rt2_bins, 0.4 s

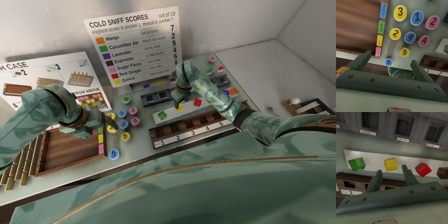R 407 -180 71, 0 0 -100, 40 -92 0, 54. L 342 196 143, 0 -1 -100, 0 -100 1, 110. Base. Camera 127 -18 573, 44 -14 -89, -30 -95 0

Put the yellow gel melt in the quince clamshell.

0 129 130 123 128 128 128 129 128 131 128 128 128 128 0 128 128 128
